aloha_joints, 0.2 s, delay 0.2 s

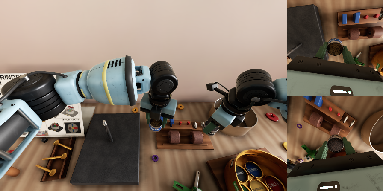R joints 116 62 -99 125 -93 78 -158, 419 -252 152, 10 10 -99, 66 -75 -1, 48. L joints 106 5 -87 91 86 -94 67, 434 -47 153, -1 1 -100, -31 -95 -1, 48. Torso joints 455. Base. Head 0 44. Camera 167 1 554, 72 0 -69, 0 -100 0
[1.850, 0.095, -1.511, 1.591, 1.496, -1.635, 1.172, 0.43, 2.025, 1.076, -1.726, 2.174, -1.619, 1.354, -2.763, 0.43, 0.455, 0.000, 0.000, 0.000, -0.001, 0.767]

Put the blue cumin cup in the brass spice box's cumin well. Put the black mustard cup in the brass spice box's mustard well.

[1.850, 0.095, -1.511, 1.590, 1.496, -1.635, 1.172, 0.34, 2.025, 1.075, -1.726, 2.173, -1.619, 1.354, -2.763, 0.35, 0.455, -0.019, -0.059, 0.001, 0.000, 0.767]
